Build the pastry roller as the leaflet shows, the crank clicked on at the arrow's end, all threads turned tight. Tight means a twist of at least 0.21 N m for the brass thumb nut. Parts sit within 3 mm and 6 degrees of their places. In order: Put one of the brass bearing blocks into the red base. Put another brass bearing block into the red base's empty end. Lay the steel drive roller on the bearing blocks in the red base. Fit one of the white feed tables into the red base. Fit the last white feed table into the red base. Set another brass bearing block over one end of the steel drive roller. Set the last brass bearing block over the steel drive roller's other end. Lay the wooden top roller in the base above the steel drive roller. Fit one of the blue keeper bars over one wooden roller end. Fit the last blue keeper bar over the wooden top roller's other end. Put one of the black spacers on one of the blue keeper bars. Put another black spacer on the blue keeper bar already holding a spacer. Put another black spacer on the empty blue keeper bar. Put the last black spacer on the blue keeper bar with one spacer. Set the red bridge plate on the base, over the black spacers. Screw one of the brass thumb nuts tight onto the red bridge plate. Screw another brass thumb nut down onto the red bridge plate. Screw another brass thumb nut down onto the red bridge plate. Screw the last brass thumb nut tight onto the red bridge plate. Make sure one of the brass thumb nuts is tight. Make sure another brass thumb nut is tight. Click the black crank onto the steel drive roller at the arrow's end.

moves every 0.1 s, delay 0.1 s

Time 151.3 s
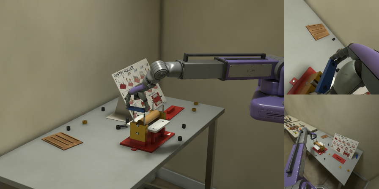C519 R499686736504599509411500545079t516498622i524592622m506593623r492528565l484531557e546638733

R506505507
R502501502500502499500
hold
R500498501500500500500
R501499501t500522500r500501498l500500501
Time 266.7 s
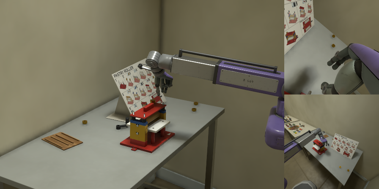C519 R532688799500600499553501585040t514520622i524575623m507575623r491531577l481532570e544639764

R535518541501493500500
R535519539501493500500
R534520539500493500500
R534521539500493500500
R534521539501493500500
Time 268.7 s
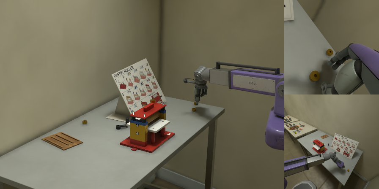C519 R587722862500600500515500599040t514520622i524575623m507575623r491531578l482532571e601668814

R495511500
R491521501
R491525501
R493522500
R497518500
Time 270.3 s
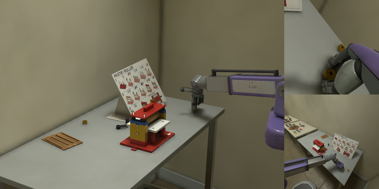C519 R583735862500600500515500599026t515525622i524564623m506568623r491531578l482532571e597679815

Rt500505500i500497500m500495500
Rt500501500i499503501m500495500
Rt500506498i499499500m500498499r500500499
Rt501515495i498494498m499495497r500499496l501499497
Rt502524491i498489497m499491495
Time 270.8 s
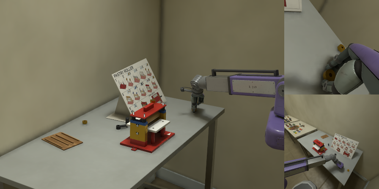C519 R583735863500600500515500599022t515526623i524562623m507563623r492531578l482532571e597679815

R499493498500499500500t502524491i498489497m499489495r500499496l502499496
R497481493500497500500t502522492r500499496l502500496
R492472485500493500500m500488495r500499496l502500496
R486472474500488500500r500499496l501499496
R481475466500484500500r500499496l501499496
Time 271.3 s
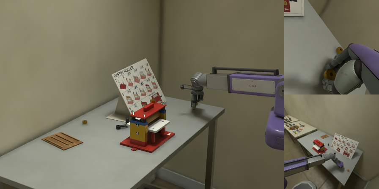C519 R582729860500600500510500599018t515529621i523561623m506563622r492530573l483531564e597674812

R478476462500482500500
R478478461500481500500r500499496l501500497
R478478460500481500500
R478478460500481501500r500499496l500500498
R477478460499481501500
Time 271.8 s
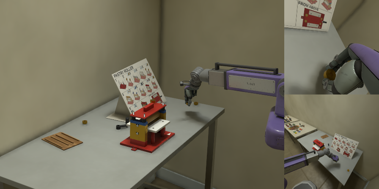C519 R571717841501600500480500598018t515529622i523561623m506563622r492528568l484530559e597664796

R477478461499481501500t501521492r500500496l500501499
R477479461499481500500
R478478461500481500500
R478478460500481500500
R477478460499480501500
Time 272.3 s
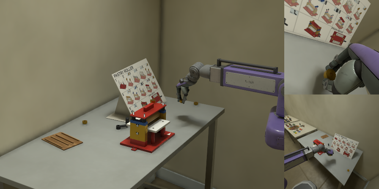C519 R559706821501600501448500586018t515529621i523561623m506563622r492528565l483531557e595655782

R478479461499481501500r500501498
R478479461499481501500
R477479460499481500500
R477480460499481500500
R478480461499481500500
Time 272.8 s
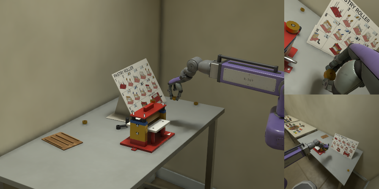C519 R547695801500600501423500563018t515529621i523561622m506563622r492529564l483531557e591646771

R478481461499481501500
R477481461499481501500
R479487464499482500500
R483498471499485500500
R489504481499490501500
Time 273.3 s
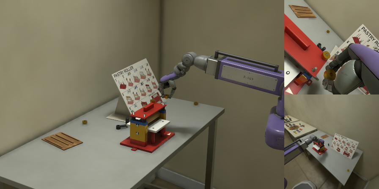C519 R535686781500600501406500535018t515529621i523561622m506563622r492529564l483531557e584639762

R495503491
hold
hold
hold
hold
R500502500
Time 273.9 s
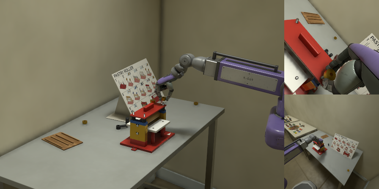C519 R532688776500600500404500526018t515529621i523561622m506563622r492529564l483531557e582640760

R500505499500500501500
R500507499
R501508500500500501500
R501508501
R501508500
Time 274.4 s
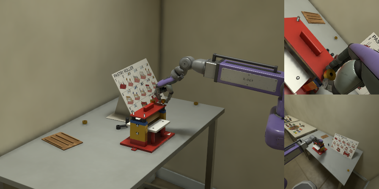C519 R531691775498600500404498526018t515529621i523561622m506563622r492529564l483531557e582643760

R501505500
R501502500
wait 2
R501499501500500499500t500510497i500495499m500494498l501500500
R502498501500500498500t500499500i500499500m500499500r500500501l500500501
Ri500501500m500501500r500500501l500500501
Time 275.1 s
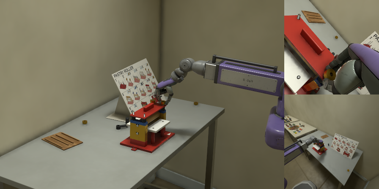C519 R531693775499600500404499526018t515529621i523561623m507563623r492529564l483531557e582644760

R501499502r500500499l500500501
R498499511t500499500i499501500m500501500r500500499l500500499
R495499517
R491500499t499498499i499503499m500503499
R491500474t499501499i500503500m500503500
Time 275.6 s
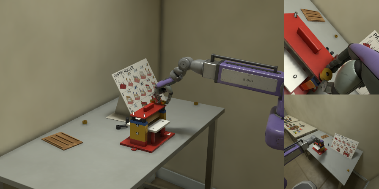C519 R531692779500600500404500527026t515523622i523563623m507565623r493529565l483531557e580644763

R503499468l500500501
R517499482t505507499m500501500
R522499513i501503500m500501500r500500503l500501504
R516499537t501502500r499501506l500500507
R499500536l500500505
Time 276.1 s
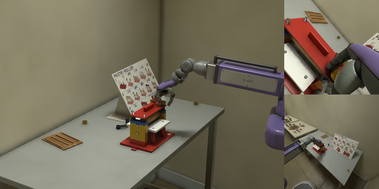C519 R533692772500600500403500526031t515524621i523566623m508574624r493529565l482531558e584644757

R485500516m499494499r499501505l500500503
R480500487m499499500l500500502
R486500467r500500504l500501504
R503499467m500501500r500501503l500501502
R517499481t507508500r500501503l500501502
